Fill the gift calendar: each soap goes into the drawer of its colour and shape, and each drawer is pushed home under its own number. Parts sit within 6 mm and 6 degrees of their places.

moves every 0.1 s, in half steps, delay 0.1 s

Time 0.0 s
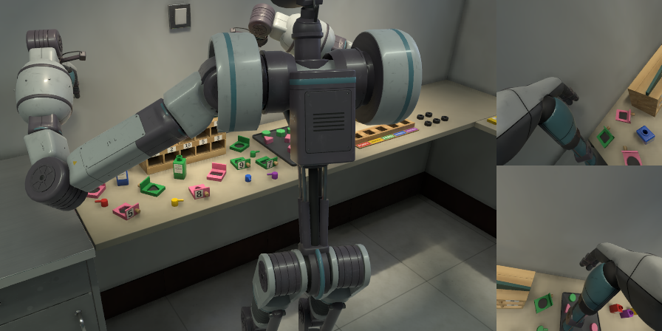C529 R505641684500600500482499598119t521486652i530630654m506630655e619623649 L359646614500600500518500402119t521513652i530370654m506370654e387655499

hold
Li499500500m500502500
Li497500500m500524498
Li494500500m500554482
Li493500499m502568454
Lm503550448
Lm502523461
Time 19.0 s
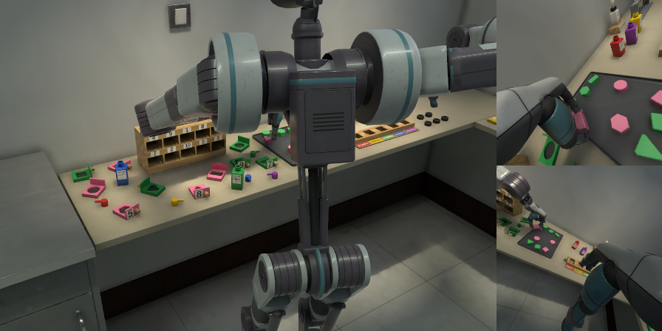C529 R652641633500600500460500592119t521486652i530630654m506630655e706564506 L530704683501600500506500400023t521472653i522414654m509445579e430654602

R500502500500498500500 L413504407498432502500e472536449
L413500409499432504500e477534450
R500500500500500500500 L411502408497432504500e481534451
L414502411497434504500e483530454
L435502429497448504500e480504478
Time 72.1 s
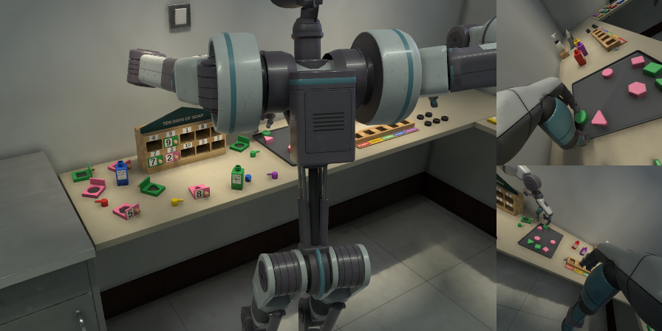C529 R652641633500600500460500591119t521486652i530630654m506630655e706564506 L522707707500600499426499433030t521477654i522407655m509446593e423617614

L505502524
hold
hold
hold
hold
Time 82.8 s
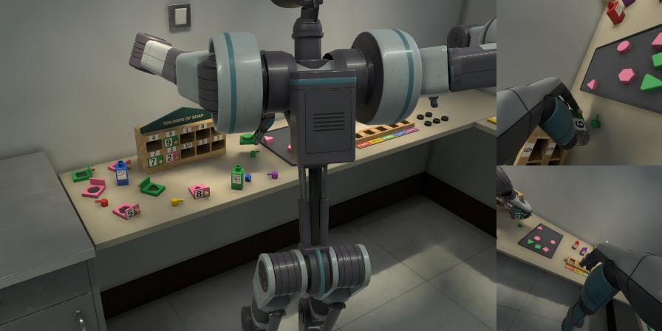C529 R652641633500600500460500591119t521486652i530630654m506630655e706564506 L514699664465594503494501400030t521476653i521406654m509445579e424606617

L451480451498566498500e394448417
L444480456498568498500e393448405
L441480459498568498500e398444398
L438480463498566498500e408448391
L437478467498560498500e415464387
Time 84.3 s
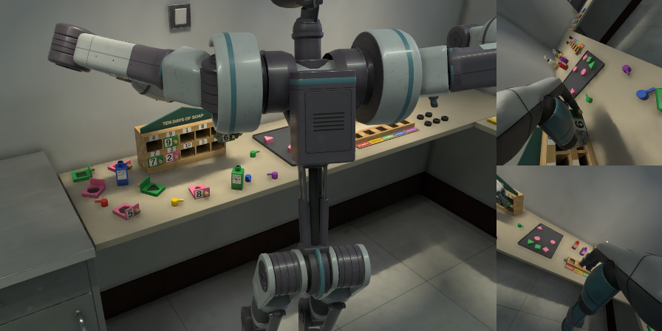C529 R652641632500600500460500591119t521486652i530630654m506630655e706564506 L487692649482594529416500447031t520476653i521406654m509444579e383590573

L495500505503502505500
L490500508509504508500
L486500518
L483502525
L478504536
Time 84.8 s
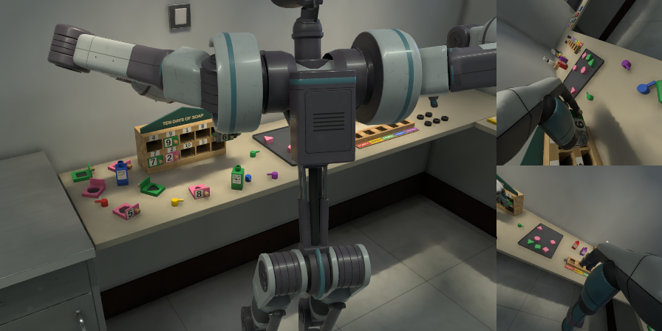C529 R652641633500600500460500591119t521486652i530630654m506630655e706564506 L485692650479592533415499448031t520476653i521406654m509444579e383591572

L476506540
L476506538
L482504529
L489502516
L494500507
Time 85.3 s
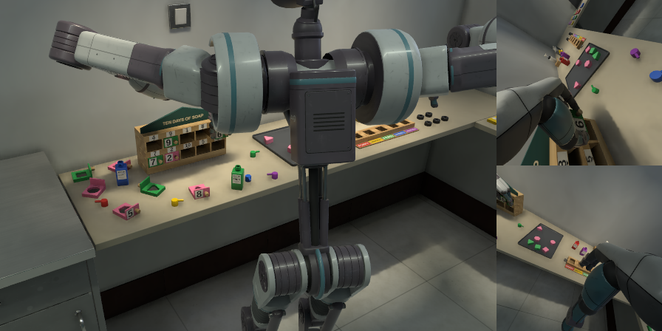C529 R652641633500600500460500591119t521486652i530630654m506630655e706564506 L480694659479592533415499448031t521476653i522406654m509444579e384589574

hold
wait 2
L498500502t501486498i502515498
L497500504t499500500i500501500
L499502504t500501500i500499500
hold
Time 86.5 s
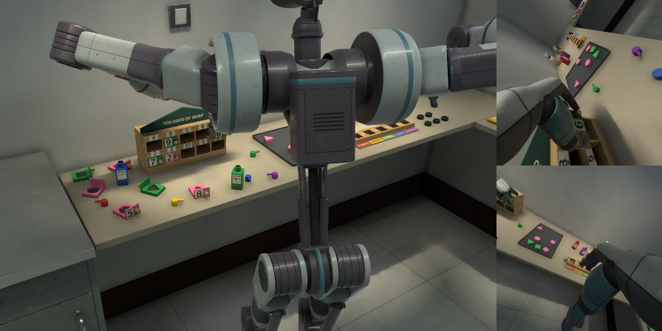C529 R652641633500600500460500591119t521486652i530630654m506630655e706564506 L481694659479592533414499448036t520480653i521403654m509444579e384590574

L524500491506506501500t501496500i500503500m500501513
L529502500506506501500i500508500e511506518
L526500511505506503500i500511500e515500526
L519500516504506503500t500495500i500505500
L507502518504506501500i501504500
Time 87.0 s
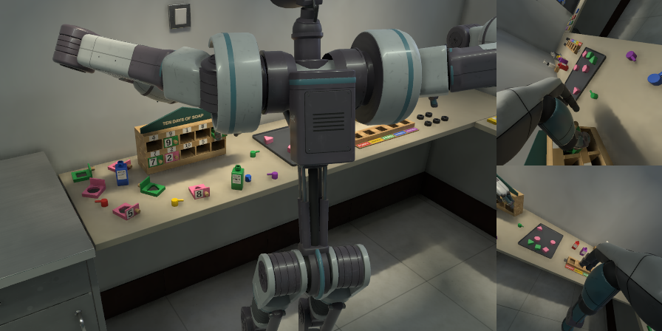C529 R652641632500600500460500591119t521486652i530630654m506630655e706564506 L487694658479590539412500453033t522479653i521406655m509445593e386592577

L496502520t500497500i500502500
L485500522i500504500
L481498523t499490498i501511498m500500497
L481500521t499482496i503518496m500501496
L486500518t497500500i500497500m500500501
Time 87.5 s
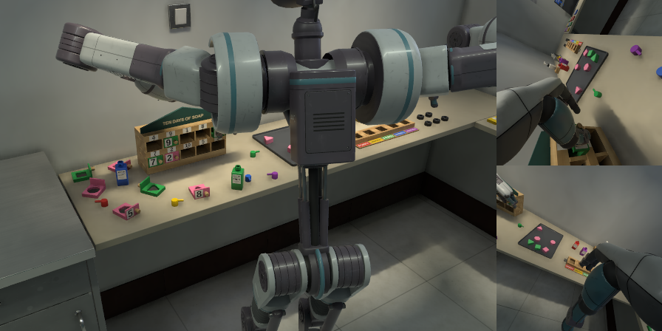C529 R652641632500600500460500591119t521486652i530630654m506630655e706564506 L486694663480589541410500455024t524474653i522412654m509445592e387591579

L489500514t496507501m500500502
Lt494512502
Lt494509501i499496501
Lt494507500
Lt495505500
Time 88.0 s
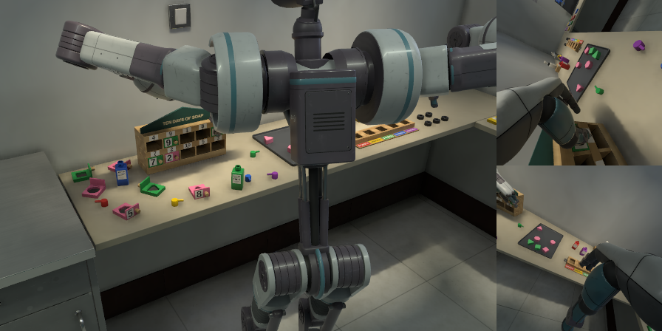C529 R652641632500600500460500591119t521486652i530630654m506630655e706564506 L484694665480589541410500455026t523474653i522410654m509446592e387590579

hold
hold
L506496493t496502500
L515494485t496503500i499498500
L536494485498500500500t499502500i500498500
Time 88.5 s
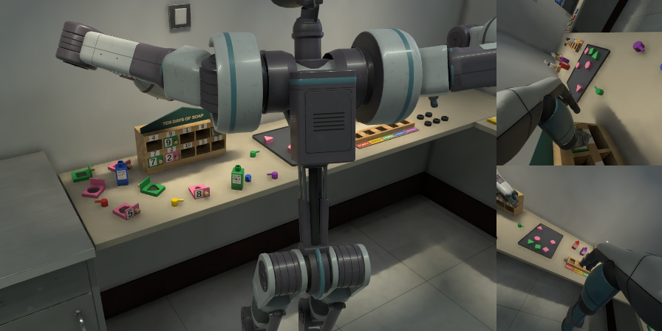C529 R652641633500600500460500591119t521486652i530630654m506630655e706564506 L485694664480589541410500456030t519478653i522410655m509446592e387591579

L558496494494498499500t503499500e526502542
L583498511483496492500t503498500e550486574
L599500524470494486500e574468595
L609502537461492480500t501498500e593454605
L612506539460490477500e605452605
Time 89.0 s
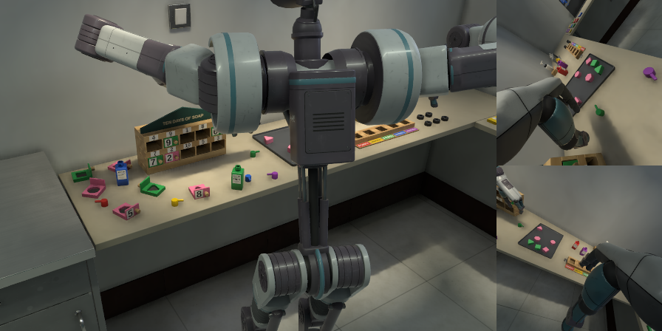C529 R652641632500600500460500591119t521486652i530630654m506630655e706564506 L504693665485595526412499453030t521478653i522408655m509446592e396588592

L608512539460490476500e604468593
L601514537464490476500e578520567
L594518538466490477500e550578545
L592532531464492476500e544610536
L583538531468492477500e547608530
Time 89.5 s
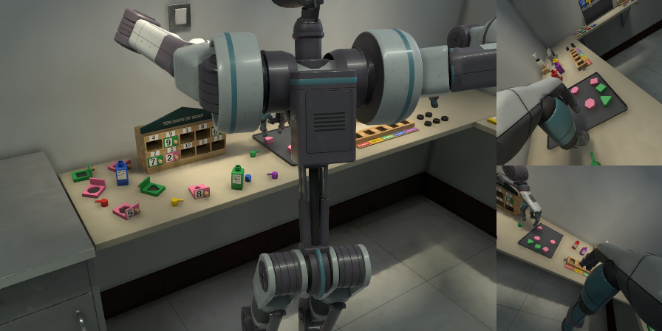C529 R652641632500600500460500591119t521486652i530630654m506630655e706564506 L533698674504600492416499445029t521477653i522408655m509446592e419589614

L578538530474492478500e548596524
L561542519482494486500e543578519
L545532511491498492500e532548513
L523514507
hold
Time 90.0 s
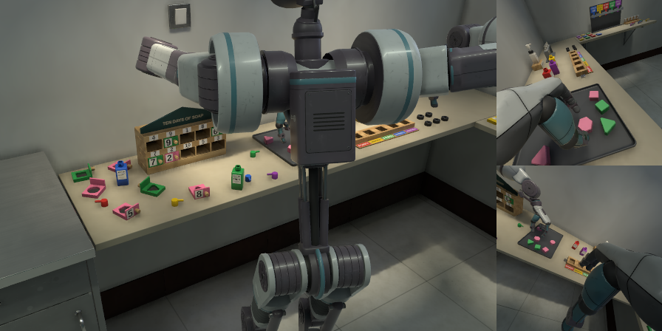C529 R652641633500600500460500591119t521486652i530630654m506630655e706564506 L550706679518595474418499442029t521476653i522408655m509446592e431610620

hold
hold
hold
hold
L505518497
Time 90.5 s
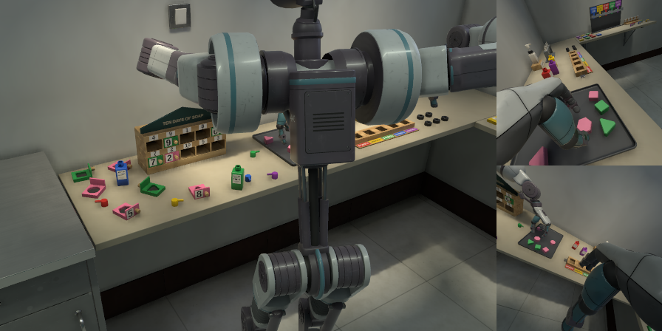C529 R652641633500600500460500591119t521486652i530630654m506630655e706564506 L550707679518595475419500442029t521476653i522408655m509446592e432611620

L509536494t501498500i500502500
L509546494t500494500i500506500
L505538497t501491500i501509500
L502522500t500490500i500506500
L500508500t500496500i501506500
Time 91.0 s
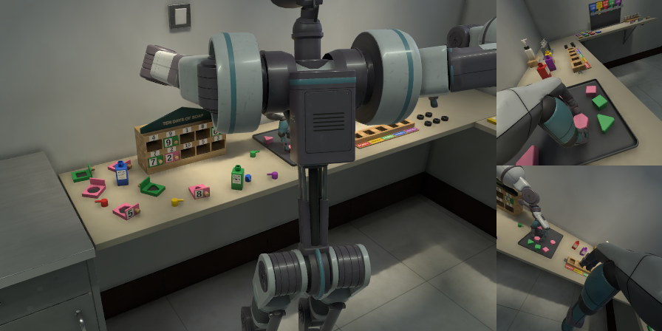C529 R652641633500600500460500591119t521486652i530630654m506630655e706564506 L551715678518595475419500442020t522470653i522414655m509446592e434617621

Lt500498499i501504499
Lt501493498i502511498m500500497
Lt501485496i502516496m500501496
Lt501483496i502517496
L500500500t501482495i502518495m500500496
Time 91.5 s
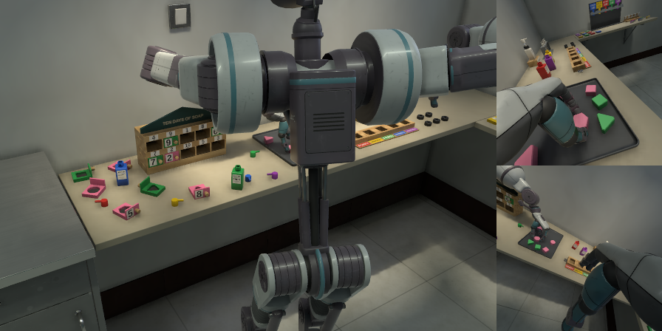C529 R652641633500600500460500591119t521486652i530630654m506630655e706564506 L551716678518595475419500442017t522469653i523417655m509446589e434617621

Lt502482496m500500496
L500498500m500500496
L498484500m500500496e498484502
L495466497e490470500
L482452486m500500496e473460492
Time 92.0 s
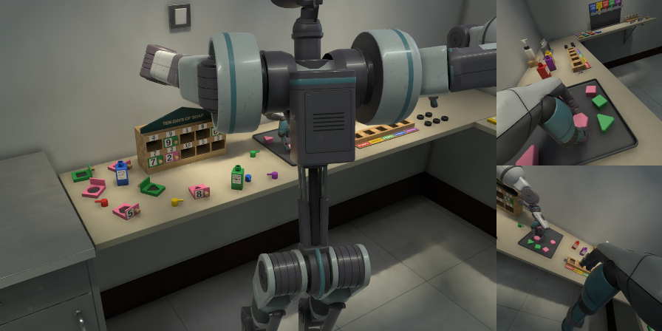C529 R652641633500600500460500591119t521486652i530630654m506630655e706564506 L551713678518595475419500442017t521468653i523417655m509446584e434616621

L463454470e455458483
L436464452500496500500m500499497
L415478438500492500500
L401490425498486500500e408454438
L396496420498482500500e408450430
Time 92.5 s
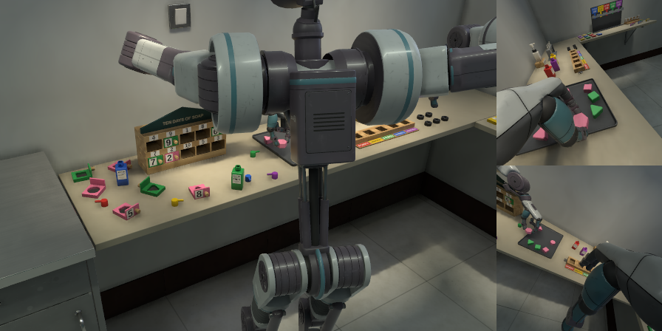C529 R652641633500600500460500591119t521486652i530630654m506630655e706564506 L537705667519595476421500439017t521468653i523417655m509445580e420605614

L394498419498482500500e410454422
L394500417498482500500e408472410
L396500420498480500500
L396502418498480502500
L394502417498480502500
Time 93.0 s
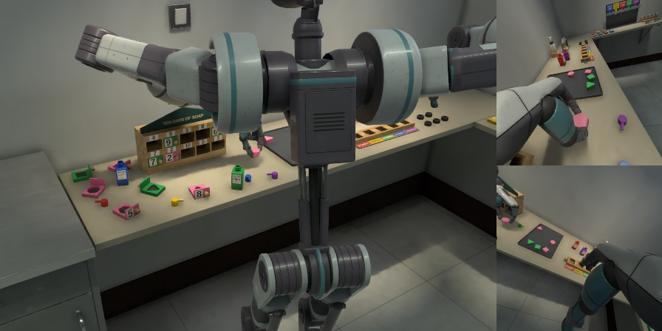C529 R652641633500600500460500591119t521486652i530630654m506630655e706564506 L509704646524595480433501425017t521468653i523417655m509445580e395596591

L394500419500480500500e420508361
L396500420498480500500
L396500420498480502500
L396500420498480502500
L396502418498480500500
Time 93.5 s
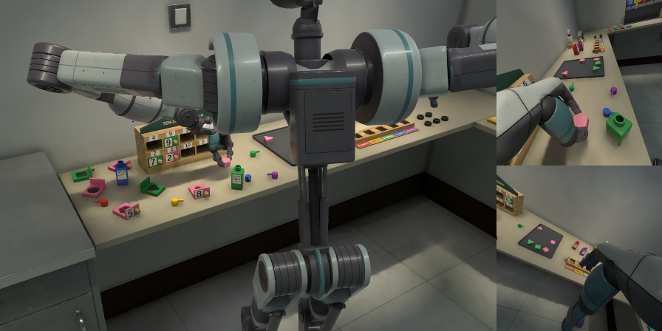C529 R652641633500600500460500591119t521486652i530630654m506630655e706565506 L482704624527595485449500414017t521468653i523417655m509445580e375599553

L396500420500480500500e475498332
L396500420500480502500
L398500420498480502500
L396502420498480500500
L396500420498480500500
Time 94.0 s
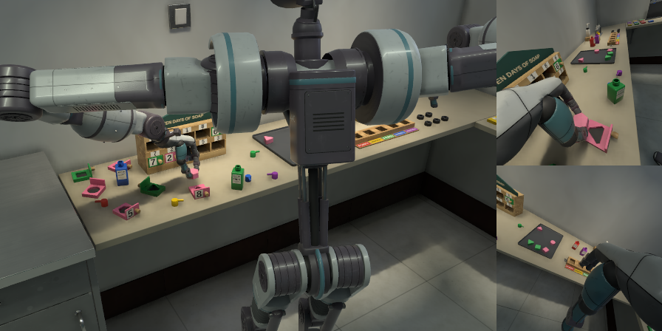C529 R652641632500600500460500591119t521486652i530630654m506630655e706564506 L455704603529595490466500406017t521468653i523417655m509445580e370599508

L396500420498480500500
L396500420500480502500
L394502419500480502500e553486362
L394502419498482500500e558494377
L398502422498486500500e559500390
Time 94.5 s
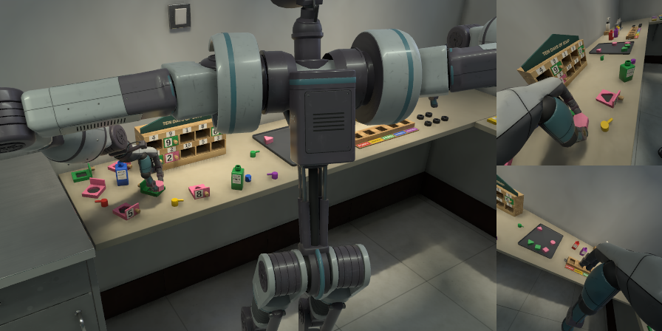C529 R652641632500600500460500591119t521486652i530630654m506630655e706564506 L427704582531595495484500401017t521468653i523417655m509445580e380598466

L405504427500490500500e557510410
L417506438e547512430
L445510460500498502500e528512461
L471514480
L489512494
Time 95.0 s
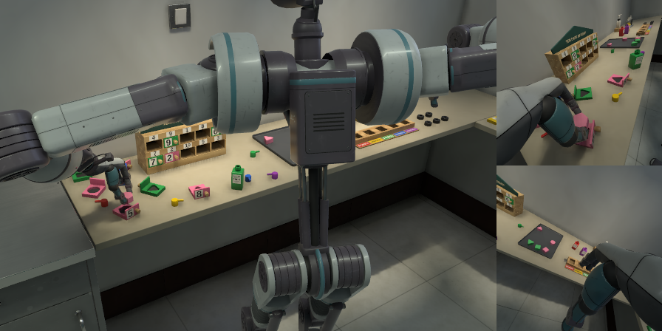C529 R652641632500600500460500591119t521486652i530630654m506630655e706564506 L407706566531595498490501400017t521468653i523417655m509445580e394600444

hold
L502500500
hold
hold
hold
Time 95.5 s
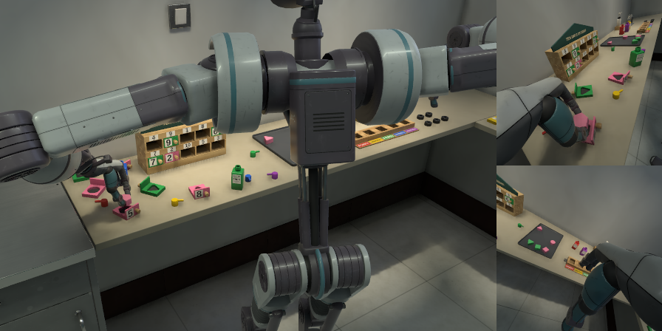C529 R652641632500600500460500591119t521486652i530630654m506630655e706564506 L407707566530595497490500401017t521468653i523417655m509445580e394601444

L498512500498498500500
L498524500
L498530500498498500500
L496528499t502487497i502513497m500499499
L498524500500498502500t501496499i501504499m500500499
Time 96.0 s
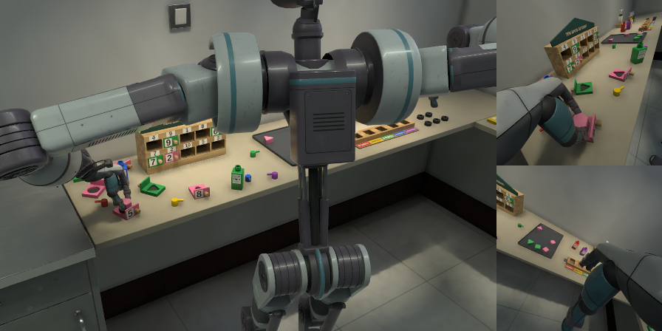C529 R652641633500600500460500591119t521486652i530630654m506630655e706564506 L406711566531595496491499400017t521468653i523417655m509445580e392601446

L500518502t500501500i500499500m500501500
Lm500501501
Lt500501500
Li500499500
Lt500503500i500497500
